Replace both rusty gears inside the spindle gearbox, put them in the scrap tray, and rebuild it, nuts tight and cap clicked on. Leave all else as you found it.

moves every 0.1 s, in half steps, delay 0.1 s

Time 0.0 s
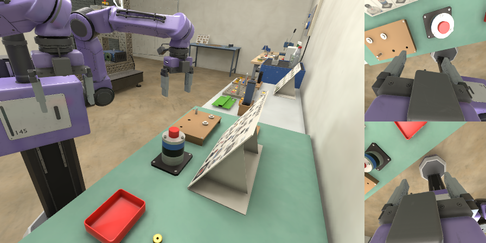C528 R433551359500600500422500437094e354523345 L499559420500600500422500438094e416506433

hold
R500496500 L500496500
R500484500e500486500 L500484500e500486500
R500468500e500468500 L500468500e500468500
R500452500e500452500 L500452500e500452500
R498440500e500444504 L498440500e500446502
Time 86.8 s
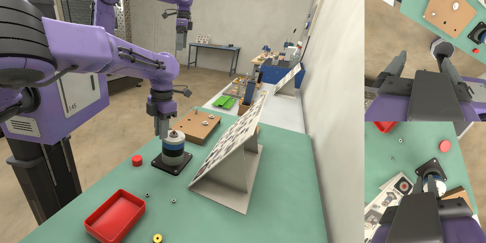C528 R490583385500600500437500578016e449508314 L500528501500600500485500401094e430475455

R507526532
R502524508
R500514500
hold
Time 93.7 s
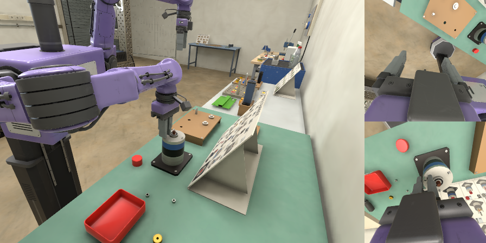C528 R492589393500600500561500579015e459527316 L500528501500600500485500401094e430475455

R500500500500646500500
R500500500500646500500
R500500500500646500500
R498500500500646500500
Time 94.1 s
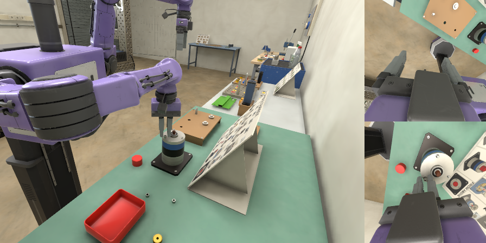C528 R492589393500600500600500505015e459531315 L500528501500600500485500401094e430475455

R498502500500630500500
R500506500500604500500e504530498
R500510500500580500500e508566502
R500512500500562500500e508612506 Le500502500
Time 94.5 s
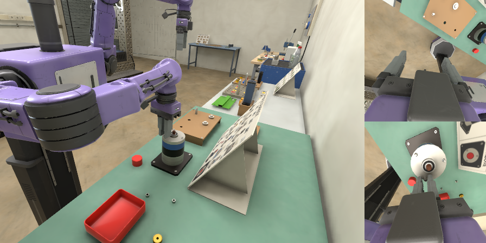C528 R492590393500600500578500437015e460535315 L500528501500600500485500401094e430475455

R500510500500540500500e506606510
R500506498500520500485e502566508
hold
R498500500500502500500
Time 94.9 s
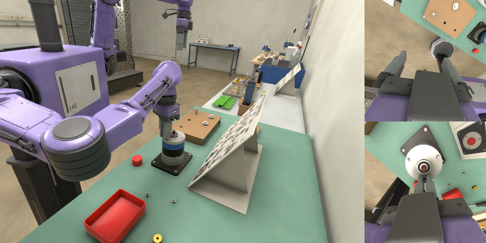C528 R492591393500600500562500421009e461550316 L500528501500600500485500401094e430475455

hold
R498500500500488500500
R498500500500444500500
R498500500500398500500
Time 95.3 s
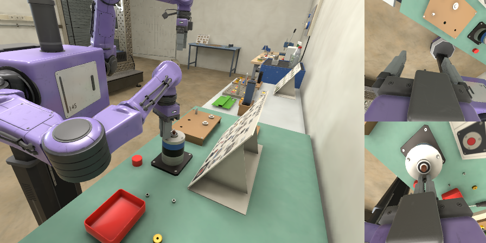C528 R492591393500600500564500423009e461551316 L500528501500600500485500401094e430475455

R498500500500366500500
R498500500500354500500
R498500500498352500500
R500500500498350500500
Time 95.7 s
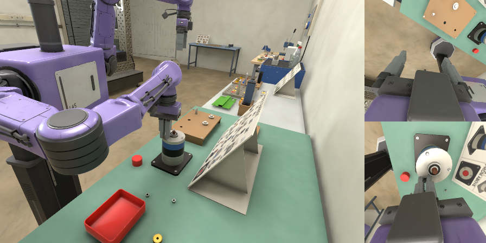C528 R492591393500600501599500489009e461546315 L500528501500600500485500401094e430475455

R500500500500350500500
R500500500500350500500
R500500500500350500500
R500500500500350500500
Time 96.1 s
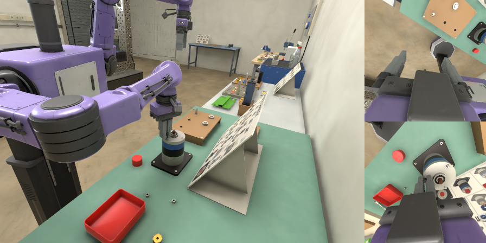C528 R492591393500600500572500570009e461540315 L500528501500600500485500401094e430475455

R500500500500350500500
R500500500500352498500
R500500500500352498500e498482502
R500500500500350500500
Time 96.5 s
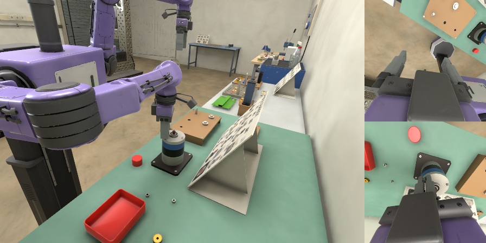C528 R491591393500600500491500600009e460534315 L500528501500600500485500401094e430475455

R500500500500350500500
R500500502500350500500
R500500502500350500500
R500500502500350500500
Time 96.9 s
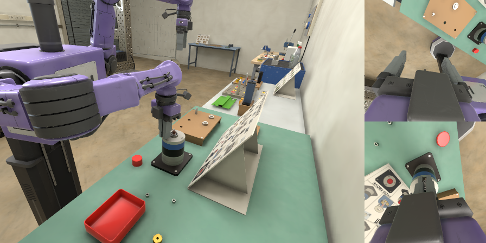C528 R492591393500600500424500565009e459530316 L500528501500600500485500401094e430475455

R500500502500350500500
R500500502500350500500
R500500502500350500500
R500500502500350500500
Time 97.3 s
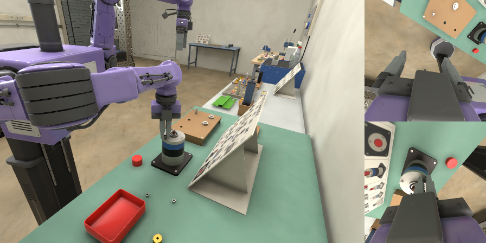C528 R492591393500600500404500471009e459526316 L500528501500600500485500401094e430475455

R498500502500350500500
R498500502500350500500
R498500502500350500500e498492502
R498500502500362500500
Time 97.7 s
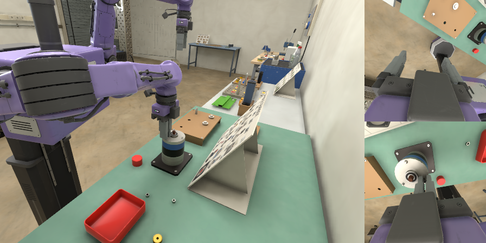C528 R492591393500600500462500408009e458523317 L500528501500600500485500401094e430475455

R498500502500406500500
R498500500500452500500
hold
hold
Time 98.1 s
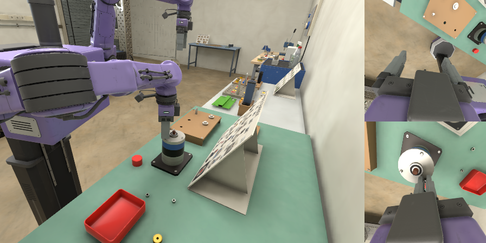C528 R492591393501600500513500401009e458522317 L500528501500600500485500401094e430475455

hold
R498500500500500500510
R498500500500500502506
hold
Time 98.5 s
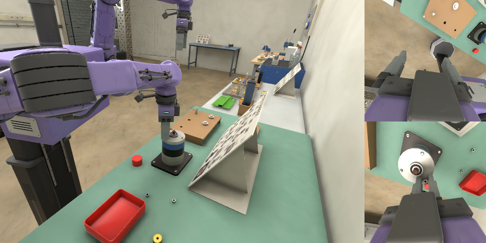C528 R492591393500600500514500401019e458522317 L500528501500600500485500401094e430475455

hold
hold
hold
hold
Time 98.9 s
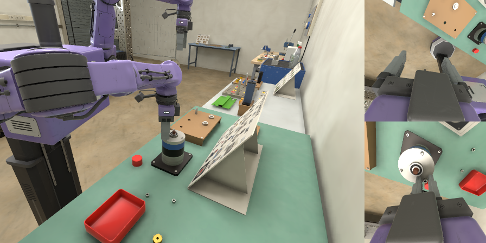C528 R492591393500600500514500401015e458522317 L500528501500600500485500401094e430475455

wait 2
R500496500
R500490500
R500488500500528500500
R500492500500572500500
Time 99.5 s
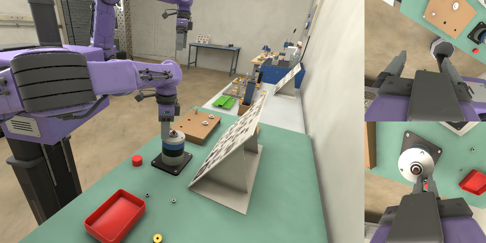C528 R492590393500600500514500401015e458522317 L500528501500600500485500401094e430475455

R500496500500612500500
R500500500500632500500
R500500500500636500500
R500500500500638500500
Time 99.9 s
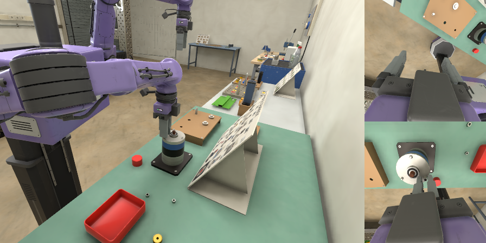C528 R492589393500600500462500408015e458523317 L500528501500600500485500401094e430475455

R500500500500638500500
R500500500500638500500e504520496
R500500500500638500500
R498500500500638500500
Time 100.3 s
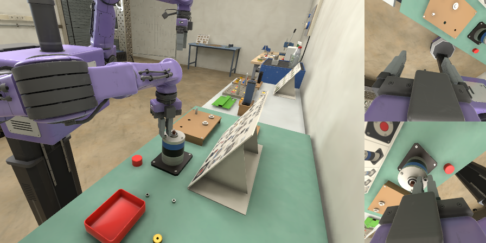C528 R492589393500600500407500464015e458525316 L500528501500600500485500401094e430475455

R500500500500638500500
R498500500500638500500
R500500500500638500500
R500500500500638500500
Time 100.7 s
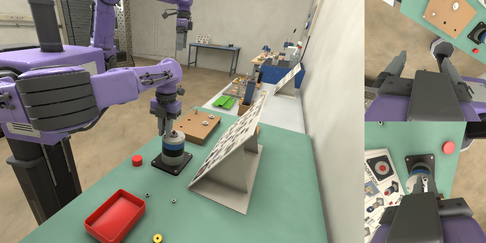C528 R492589393500600500410500544015e459528316 L500528501500600500485500401094e430475455

R500502500500638500500e506528498
R500500500500638500500
R500500500500638500500
R500500500500638500500
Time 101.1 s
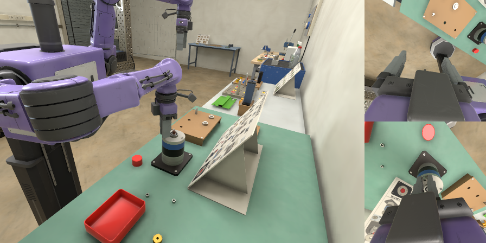C528 R492589393500600500471500596015e460532315 L500528501500600500485500401094e430475455

R500500500500636500500
R500500500500636500500
R500504500500616500500
R500510500500584500500
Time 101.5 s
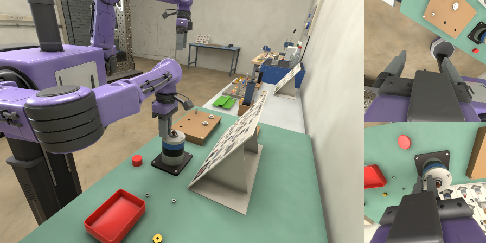C528 R492589393500600501549499587015e460536315 L500528501500600500485500401094e430475455

R500512500500548500500
R498508500500522500485
hold
hold
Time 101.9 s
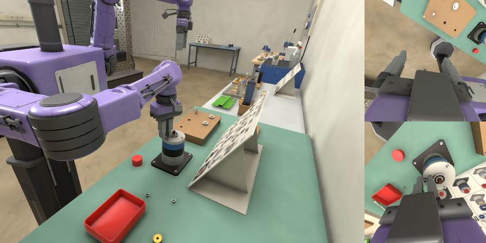C528 R492591393500600500578499562013e460539315 L500528501500600500485500401094e430475455

R500500500
hold
R500500500500470500500
R500500500500426500500
R500500500500384500500
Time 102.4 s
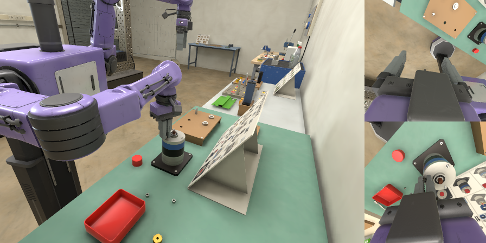C528 R492591393500600500577499564009e460538315 L500528501500600500485500401094e430475455

R500500500498364500500
R500500500498358500500
R500500500500358500500
R500500500500358500500e498484502
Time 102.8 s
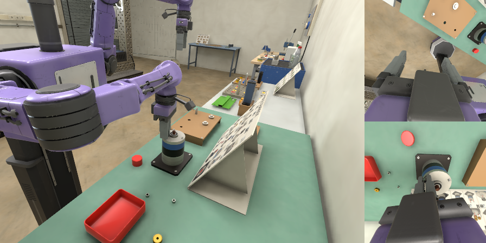C528 R492591393500600500515500599009e460534315 L500528501500600500485500401094e430475455

R500500500500358500500
R500500500500356500500
R500500502500356500500
R500500502500356500500
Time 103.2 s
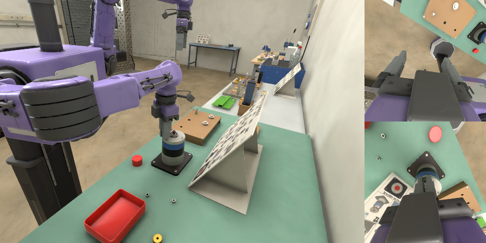C528 R492591393500600500436500577009e459531316 L500528501500600500485500401094e430475455

R500500502500358500500
R500500502500358500500
R500500502500358500500
R500500502500386500500
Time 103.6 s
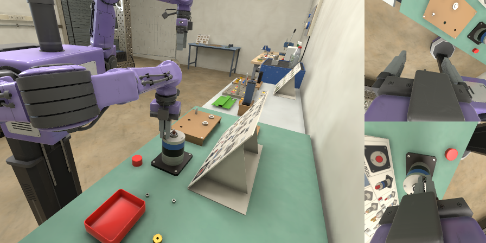C528 R492591393500600500400500503009e459527316 L500528501500600500485500401094e430475455

R500500502500432500500
R500500502500472500500
hold
hold
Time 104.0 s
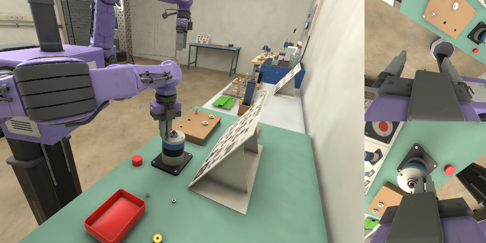C528 R492591393500600500411500454009e458525317 L500528501500600500485500401094e430475455

hold
R498500502500500500510
R498500502500500500506
hold
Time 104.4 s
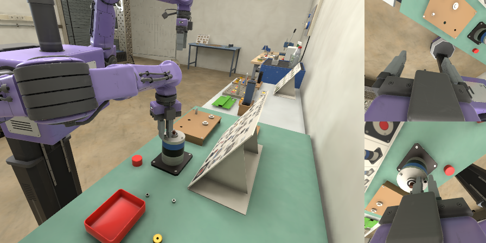C528 R492591393500600500412500453019e458525317 L500528501500600500485500401094e430475455

hold
R500498498500504500500
R500492498500514500500
R502488500500532500500
R500490500500568500500
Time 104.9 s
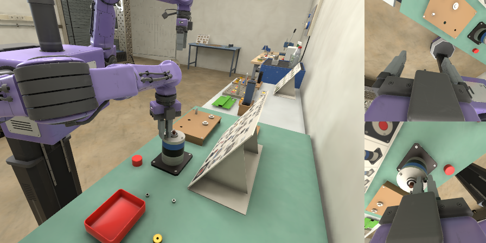C528 R491590393500600500411500455015e458525317 L500528501500600500485500401094e430475455

R500496500500604500500
R500500500500626500500e504522494
R500500500500636500500
R500500500502638500500
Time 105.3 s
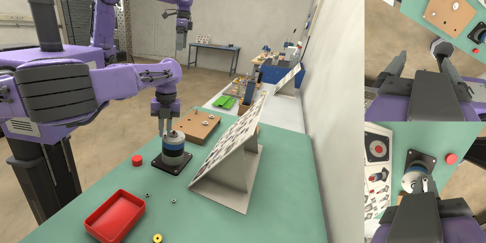C528 R492589393500600500400500505015e459526316 L500528501500600500485500401094e430475455

R500500500500638500500
R500500500500638500500
R500500500500638500500
R500500500500638500500
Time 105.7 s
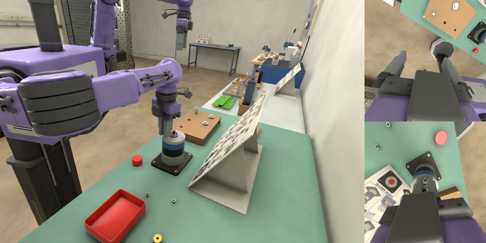C528 R492589393500600500435500576015e459529316 L500528501500600500485500401094e430475455

R498500500500638500500
R500500500500638500500
R500500500500638500500
R500500500500638500500e504532498
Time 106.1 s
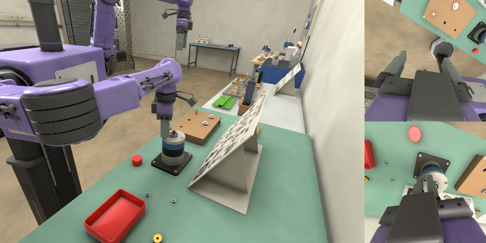C528 R492589393500600500511500599015e460533315 L500528501500600500485500401094e430475455

R500500500500638500500
R500500500500638500500
R500500500500638500500
R498500500500636500500
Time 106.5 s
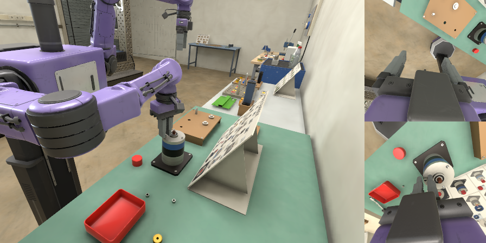C528 R492589393500600501580499560015e460538315 L500528501500600500485500401094e430475455

R498500500500636500500
R500500500500638502500
R500502500500628502500
R500506500500588500500
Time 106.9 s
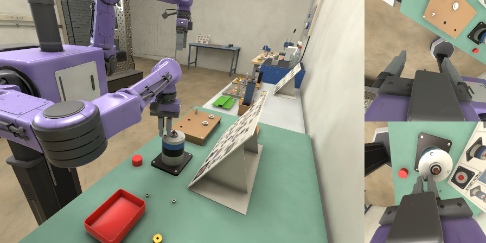C528 R492589393501600500600499493015e461543315 L500528501500600500485500401094e430475455

R500512500500544500500
R500508500500514500500
R500506500500504500485
hold
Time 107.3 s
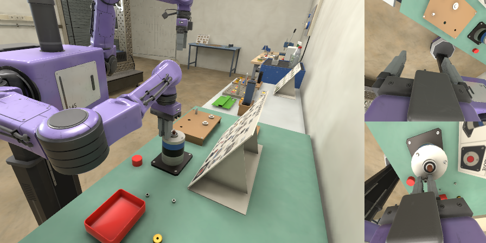C528 R492590393500600500585500447015e461546315 L500528501500600500485500401094e430475455

hold
hold
R498500500500488500500
R498500500500448500500
R498500500500404500500
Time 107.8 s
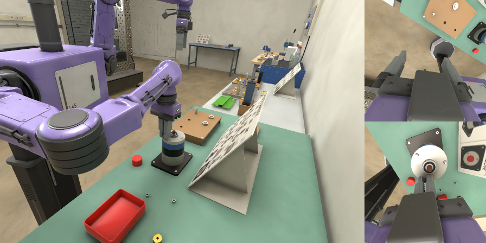C528 R492591393500600500585500448009e461546315 L500528501500600500485500401094e430475455

R498500500500374500500
R500500500498362500500
R500500500498360500500
R500500500498358500500
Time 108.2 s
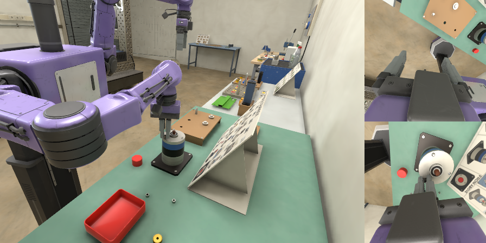C528 R492591393500600500600500509009e461542315 L500528501500600500485500401094e430475455

R500500500500358500500
R500500500500358500500
R500500500500358500500
R500500500500360500500
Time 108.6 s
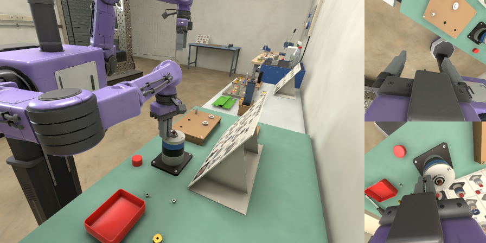C528 R492590393500600500560500580009e460536315 L500528501500600500485500401094e430475455

R500500500500360498500
R500500500500358498500e498482504
R500500500500358500500
R500500500500358500500
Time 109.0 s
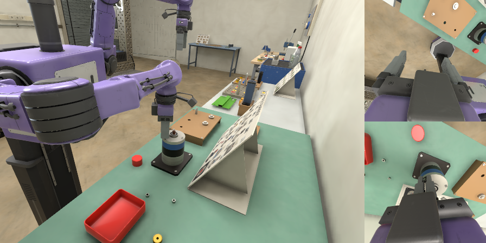C528 R492590393500600500481500598009e460532315 L500528501500600500485500401094e430475455

R500500502500360500500
R500500502500358500500
R500500502500358500500
R500500502500358500500
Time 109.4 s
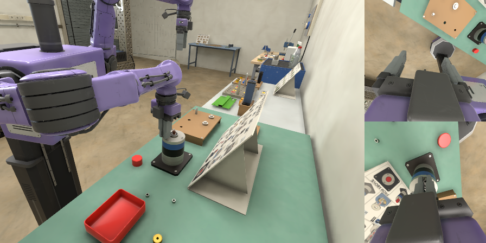C528 R492590393500600500414500552009e459528316 L500528501500600500485500401094e430475455

R500500502500360500500
R500500502500370500500
R500500502500410500500
R500500502500452500500
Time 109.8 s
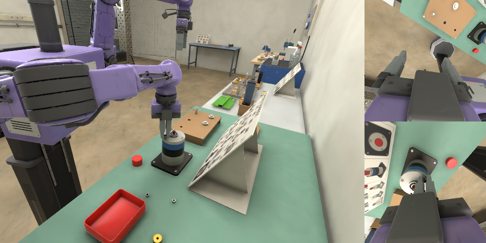C528 R492590393500600500404500472009e458525317 L500528501500600500485500401094e430475455

hold
hold
hold
R498500502500502500510
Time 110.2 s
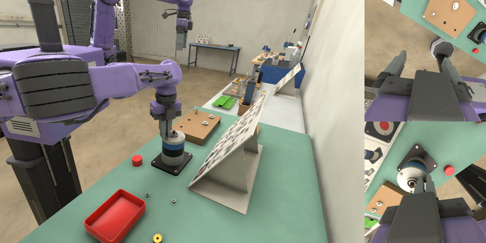C528 R492590393500600500412500452009e458524317 L500528501500600500485500401094e430475455

R498500502500502500506
hold
hold
hold
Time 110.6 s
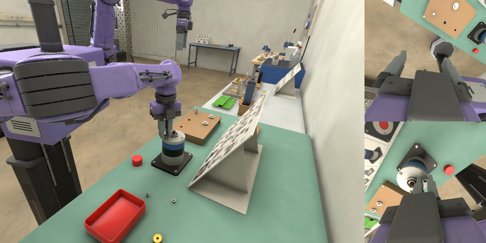C528 R491590393500600500412500453015e458524317 L500528501500600500485500401094e430475455

R500498498500508500500
R500492500500520500500
R500490500500550500500
R502492500500588500500e502512496
R500498500500616500500
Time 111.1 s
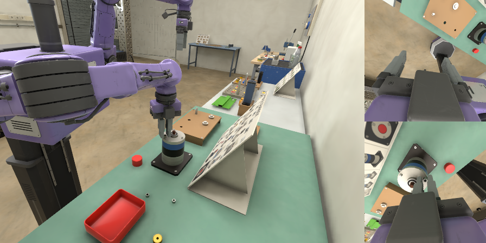C528 R491590393500600500407500463015e458524317 L500528501500600500485500401094e430475455

R500500500500632500500
R500500500500636500500
R500500500500638500500
R500500500500638500500
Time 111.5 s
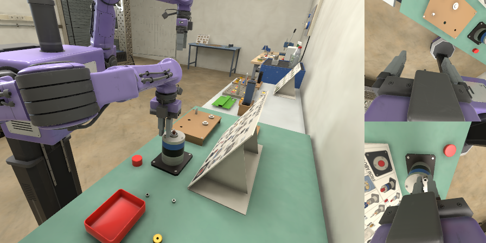C528 R492589393500600500406500534015e459527316 L500528501500600500485500401094e430475455

R500500500500638500500
R500500498500638500500
R500500500500638498500e504526496
R500500500500638498500
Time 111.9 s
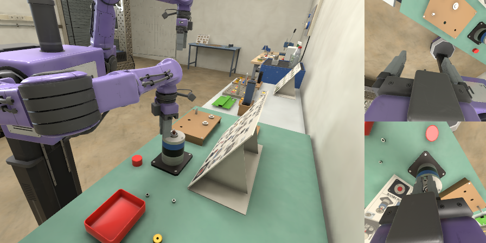C528 R492589393500600500461500592015e459530316 L500528501500600500485500401094e430475455

R498502500500638500500
R498500500500638500500
R500500500500638500500
R500500500500638500500
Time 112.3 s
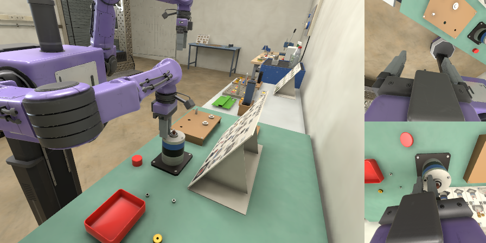C528 R492589393500600500540500592015e460534315 L500528501500600500485500401094e430475455

R500500500500638500500
R500500500500638500500
R500500500500638500500
R500500500500636500500
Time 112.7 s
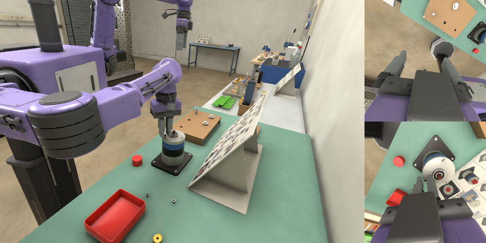C528 R492589393500600500594500533015e460538315 L500528501500600500485500401094e430475455

R500500500500636500500
R498504500500610500500
R498508500500566500500
R500508500
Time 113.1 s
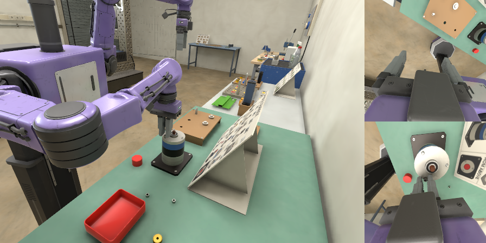C528 R492589393500600500590500457015e461543315 L500528501500600500485500401094e430475455

R500506500500506500485
hold
hold
hold
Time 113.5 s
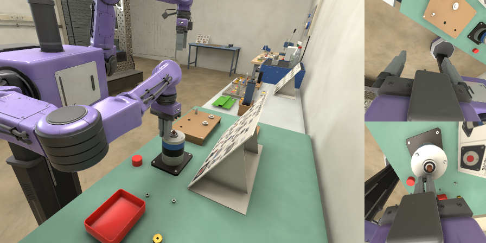C528 R492590393500600500585500447009e461544315 L500528501500600500485500401094e430475455

hold
R500502500500472500500
R500502500500426500500
R500502500500386500500
R500502500500366500500
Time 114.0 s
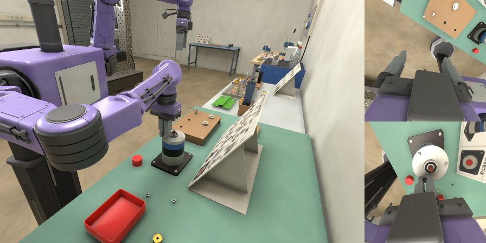C528 R492590393500600500592500460009e461543315 L500528501500600500485500401094e430475455

R500502500500360500500e498478498
R500502500500358500500
R500500500500358500500
R500500500500358500500
